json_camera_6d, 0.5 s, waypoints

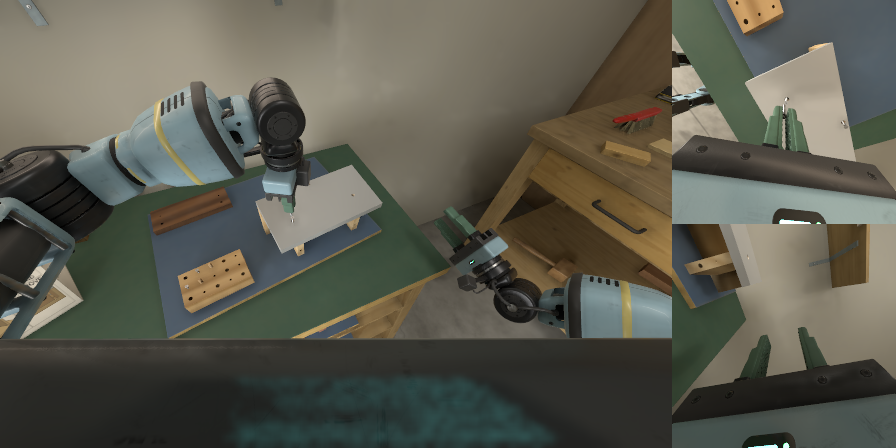R 249 -12 570, -51 -77 39, 9 -50 -86, 40. L -98 -41 531, -6 57 82, 10 -81 58, 6. Base. Head 0 50. Camera 583, 0 -64 -77
{"right": {"position": [0.249, -0.012, 0.570], "rotation": [-0.856, 0.403, -0.325, 0.092, -0.500, -0.861], "gripper": 0.040}, "left": {"position": [-0.098, -0.041, 0.531], "rotation": [-0.993, -0.114, 0.004, 0.096, -0.811, 0.577], "gripper": 0.006}, "base": [0.000, 0.000, 0.000], "head": [-0.001, 0.873]}

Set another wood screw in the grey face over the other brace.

{"right": {"position": [0.249, -0.011, 0.571], "rotation": [-0.855, 0.403, -0.326, 0.092, -0.501, -0.861], "gripper": 0.040}, "left": {"position": [0.023, -0.104, 0.575], "rotation": [-0.996, -0.055, -0.077, 0.006, -0.849, 0.529], "gripper": 0.004}, "base": [0.000, 0.000, 0.000], "head": [-0.001, 0.873]}
